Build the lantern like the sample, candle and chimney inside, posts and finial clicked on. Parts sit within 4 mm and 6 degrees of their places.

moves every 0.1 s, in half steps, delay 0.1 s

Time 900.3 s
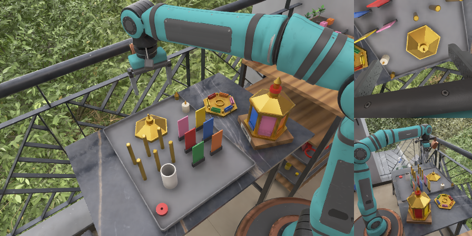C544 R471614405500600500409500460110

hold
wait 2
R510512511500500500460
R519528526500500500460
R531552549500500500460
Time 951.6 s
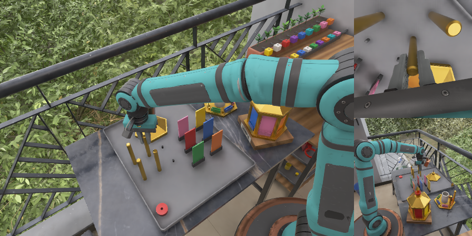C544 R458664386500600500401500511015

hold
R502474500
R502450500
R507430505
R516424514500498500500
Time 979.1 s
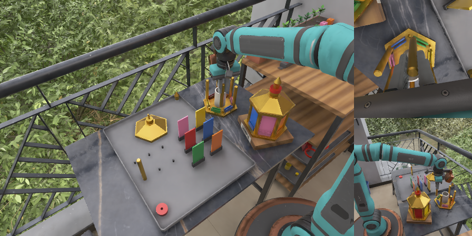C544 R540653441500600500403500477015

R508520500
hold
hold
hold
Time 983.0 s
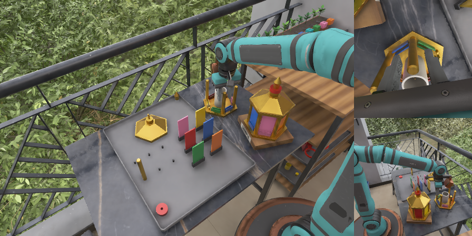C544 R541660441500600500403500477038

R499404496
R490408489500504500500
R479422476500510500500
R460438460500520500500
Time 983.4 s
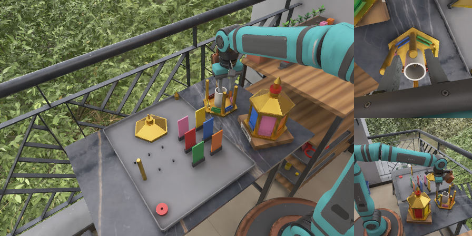C544 R540647440500600500403500478038

R443450442500526500500
R421458422500534500500
R407466407500538500500
R396474398500542500500
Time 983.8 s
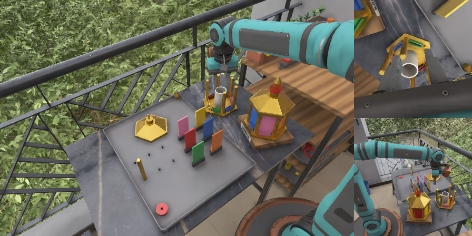C544 R531639431500600500400500492038

R391480394500542502500
R390484392500544502500
R391488391500544502500
R390490390498544500500
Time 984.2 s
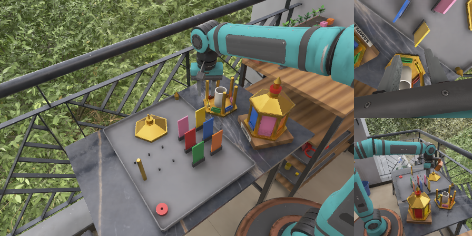C544 R514636415500600501401500515038

R390494390498544500500
R389496391498544500500
R388498390499544503500
R390500390499544503500
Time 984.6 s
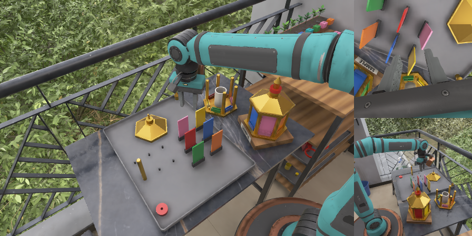C544 R496635399501600500408500538038

R389502390499544503500
R389506391498544501500
R391510393498544501500
R394516396498542501500
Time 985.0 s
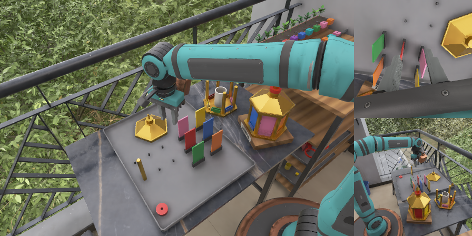C544 R479636382500600501419500559038

R400520401498540501500
R411528411498536501500
R423534424499532501500
R441542440499528501500
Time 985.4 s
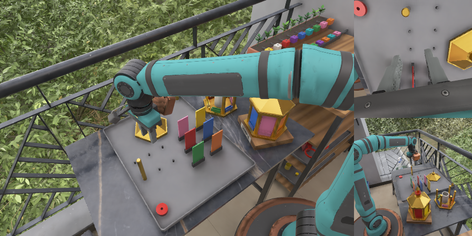C544 R463639367500600500434500575038

R455548454499524502500
R472554471499518502500
R485554484
R494540491
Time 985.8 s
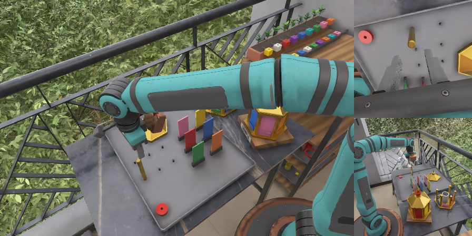C544 R456647360500600500444500583038

hold
hold
R503500499
hold
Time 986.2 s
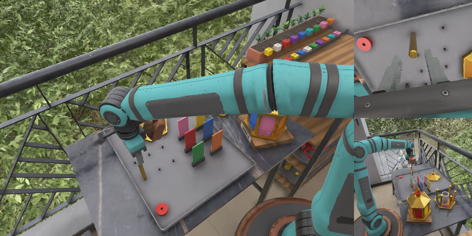C544 R455652359500600500445500583038

hold
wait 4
R504510501
R504526501
R504546501
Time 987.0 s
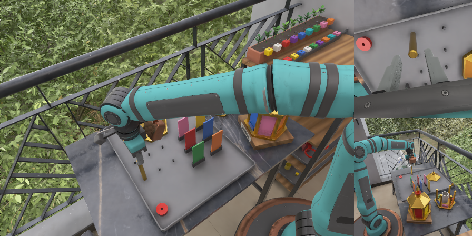C544 R456653359500600500445500583038

R503558499
R501556498
R501548498
hold
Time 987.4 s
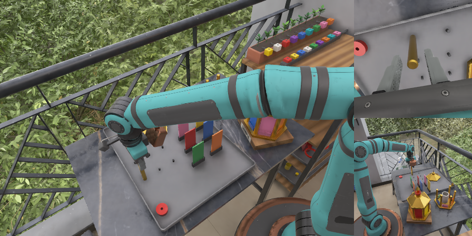C544 R456662359500600500445500583038

R503514499
hold
R504500498500500500462
hold
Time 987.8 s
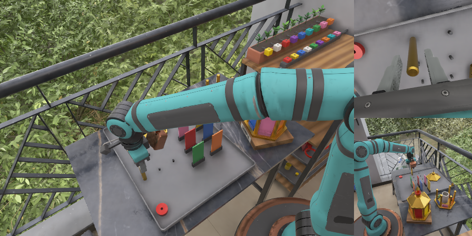C544 R456664359500600500445500583038

hold
R503496499
hold
hold
hold
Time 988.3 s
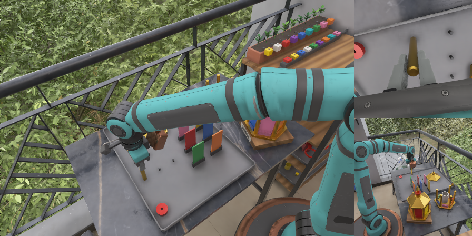C544 R456664359500600500445500583015

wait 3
R501474498
R503452499
R504436505
R509432516
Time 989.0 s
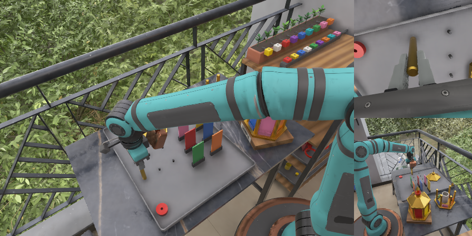C544 R456660359500600500445500583015

R516438534
R526446555
R537452582
R549458603
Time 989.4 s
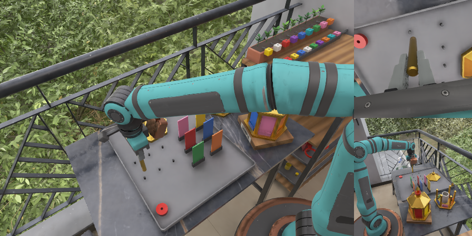C544 R458651365500600499445500583015

R560466619
R567470626
R573476628
R579480627
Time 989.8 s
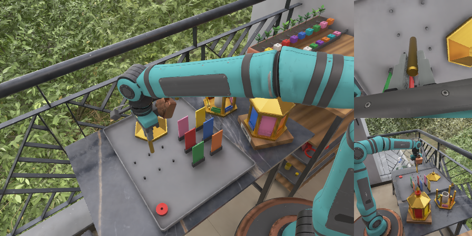C544 R465647381500600499445501583015

R583484625
R586488624
R589490622
R593492620
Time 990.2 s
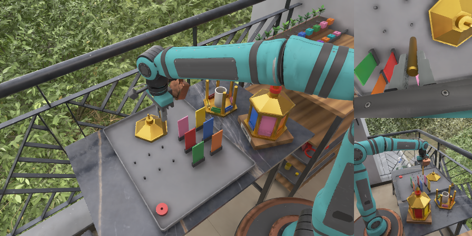C544 R479644403499600499445501583015

R598494616
R602496614
R607498610
R609502606
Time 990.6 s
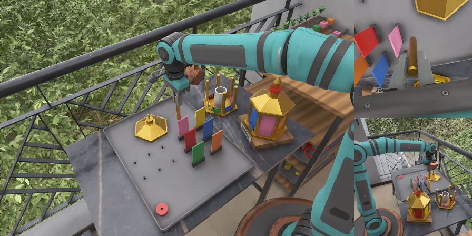C544 R494643421499600499445500583015

R613506604
R614512600
R607520588
R598528577
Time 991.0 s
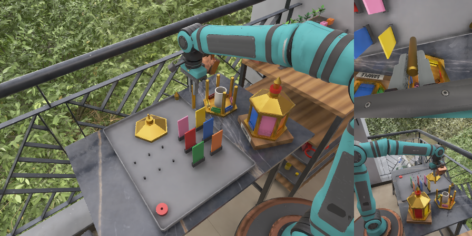C544 R511645437499600499445500583015

R580536560
R566544546
R545550530
R527550518
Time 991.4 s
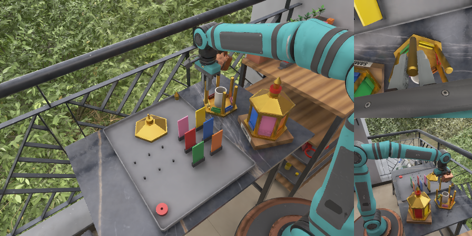C544 R524651447499600499445500583015

R513536509
hold
hold
hold
